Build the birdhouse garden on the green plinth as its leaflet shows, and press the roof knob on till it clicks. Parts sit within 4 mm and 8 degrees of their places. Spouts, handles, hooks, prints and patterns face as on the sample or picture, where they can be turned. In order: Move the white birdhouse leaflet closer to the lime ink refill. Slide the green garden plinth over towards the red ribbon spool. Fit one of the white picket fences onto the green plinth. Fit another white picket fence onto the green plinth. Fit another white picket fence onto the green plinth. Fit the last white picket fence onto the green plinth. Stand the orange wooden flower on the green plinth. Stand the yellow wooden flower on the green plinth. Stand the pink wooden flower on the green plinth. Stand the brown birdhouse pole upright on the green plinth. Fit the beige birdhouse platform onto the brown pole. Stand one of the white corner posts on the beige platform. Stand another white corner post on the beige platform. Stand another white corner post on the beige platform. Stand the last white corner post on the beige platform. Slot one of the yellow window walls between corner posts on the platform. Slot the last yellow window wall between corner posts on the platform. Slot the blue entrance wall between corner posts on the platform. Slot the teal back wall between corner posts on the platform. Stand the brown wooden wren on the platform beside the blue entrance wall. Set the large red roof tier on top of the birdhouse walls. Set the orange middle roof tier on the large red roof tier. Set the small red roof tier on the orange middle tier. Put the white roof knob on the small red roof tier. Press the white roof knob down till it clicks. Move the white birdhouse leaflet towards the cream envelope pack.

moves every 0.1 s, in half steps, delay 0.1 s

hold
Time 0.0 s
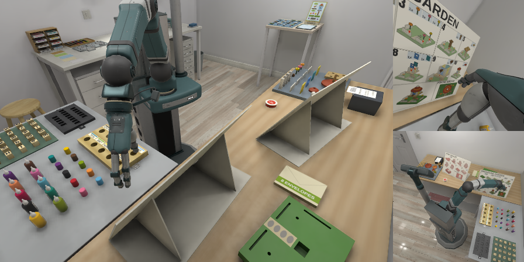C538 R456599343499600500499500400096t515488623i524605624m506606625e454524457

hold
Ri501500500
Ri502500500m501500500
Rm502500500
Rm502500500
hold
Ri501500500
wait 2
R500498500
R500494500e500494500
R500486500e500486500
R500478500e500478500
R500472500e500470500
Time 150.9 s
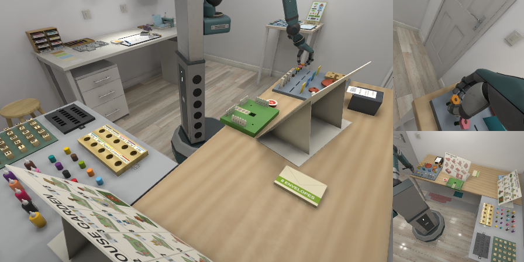C538 R670624581500600500598500481020t516528624i524564625m506563626e600494590

Rt500499500i500495500m500499499
Ri500495500
Ri500494500
Rt500504500i500499500m500498500
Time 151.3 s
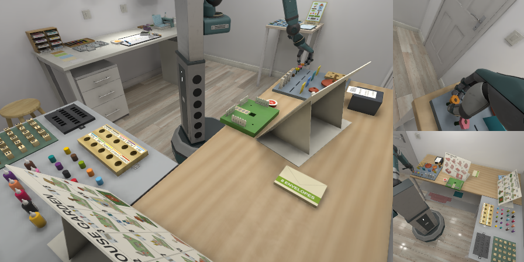C538 R670624581500600500598500481019t515527624i524559626m506562625e600494590

Rt500508498i499499499m500497499
Rt500506499i499501499m500498500
Rt500506499i500498499m500497499
Ri500497499m500496499
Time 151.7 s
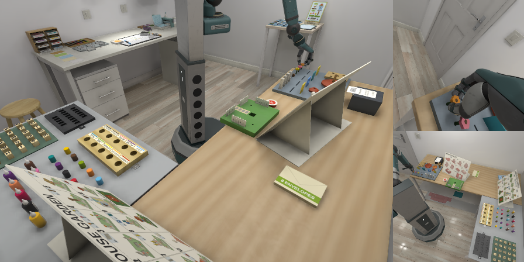C538 R670624581500600500598500481017t515529624i524560625m506562626e600494590

Rt500506499
hold
hold
R500482500
R500464500
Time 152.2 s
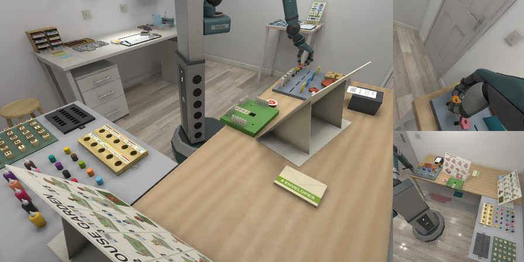C538 R670624581500600500598500481016t515529625i524559625m507562626e600493590

R497452498
R492450491500502500500
R477448472500506500500
R460452454500510500500
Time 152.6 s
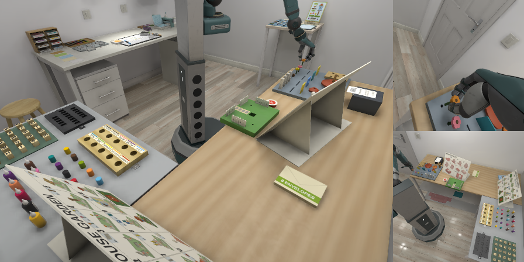C538 R669614580501600500598500480016t515529625i524559625m507562626e595484590

R444458436500514500500
R434466425500518500500m500495498
R429474422500520500500
R427482418502522501500t500507498
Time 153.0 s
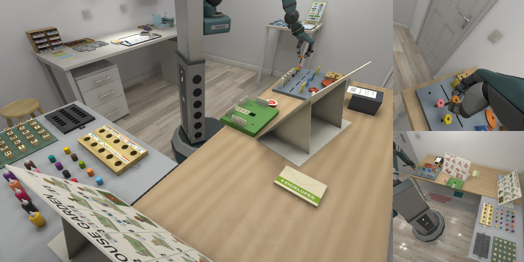C538 R657606567501600500595499469016t515529625i524559625m507562626e586475584

R424490415500522503500t500508498m499494498
R424494415499522502500t501509498
R424496415499522502500
R421498416499524502500
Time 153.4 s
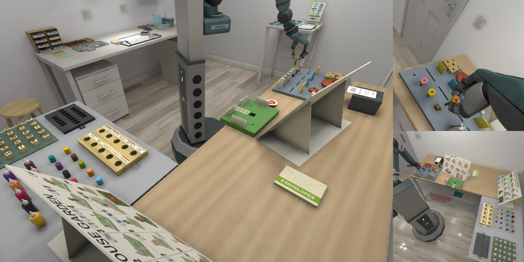C538 R641604550501600500589500454015t516530624i524559625m506561626e579471576

R421500416500524500500
R423500417500526500500
R422502414500526500500
R422502414499524502500
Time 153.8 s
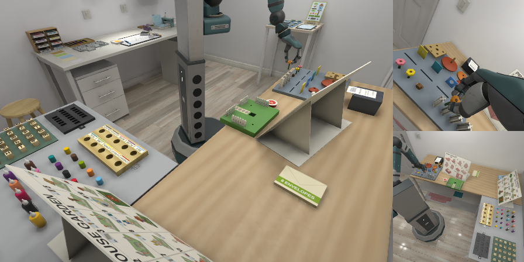C538 R626603533501600501579500439015t516530624i524559625m506561626e571470567

R421504416499524502500
R421504416499526502500t499508498
R422504414500526500500
R422504414500526500500
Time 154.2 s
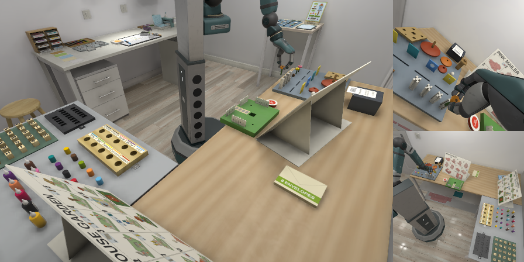C538 R610604516501600500566500425015t516530624i524559625m506561626e564470559

R421502416499524502500
R421498416499524502500
R421496416499524502500
R420500417500524500500
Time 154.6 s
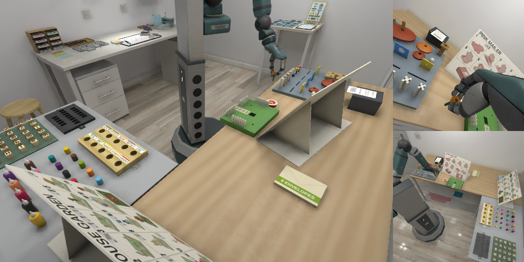C538 R594604498500600500552500414015t516530624i524559625m506561626e555472551

R420506417499522502500
R420512417499522502500
R422520421500520500500
R425528426500520500500
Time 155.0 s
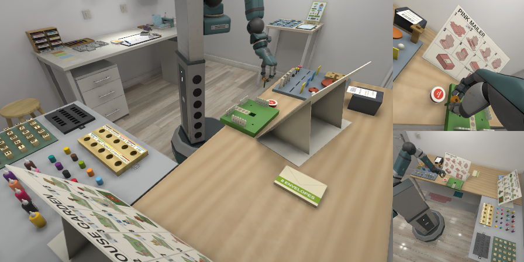C538 R578606481500600501537501407015t516530624i524559625m506561626e548476543

R435536437497516500500
R447542451497512500500
R467538471
R484528488500504500500t499508498m500493497
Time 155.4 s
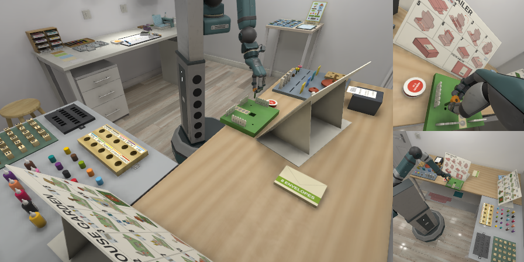C538 R566614469500600500527500404015t516530624i524559625m506561626e543484535

R494518495t499505499i500499500m500495498
R496510499
hold
hold
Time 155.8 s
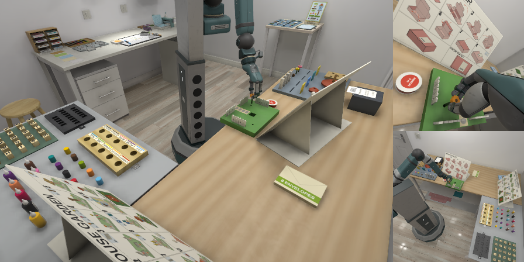C538 R565618468500600500526500403016t515529625i524559625m506561626e543486534

hold
hold
hold
R503506500499492504500
R506510499498486509500
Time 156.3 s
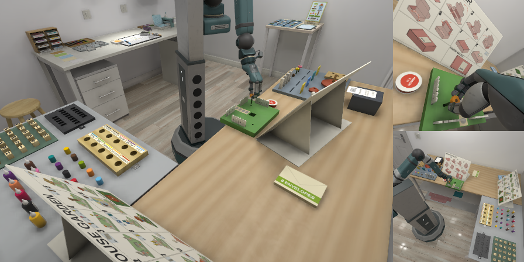C538 R565618468499600500528500404016t515529625i524559625m506561626e543487534

R506510499497488508500
R503508500
R500508500500500500500
R500508500
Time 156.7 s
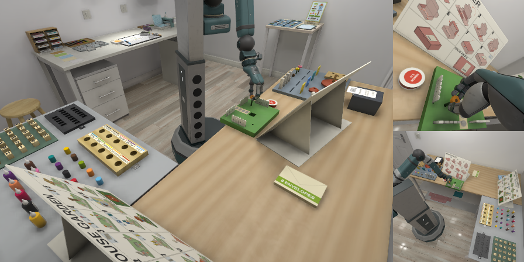C538 R565620468496600499533500405016t515529625i524559625m506561626e544488533

R500512500
R500514500
R500516500
R500516500t499507498m500495498
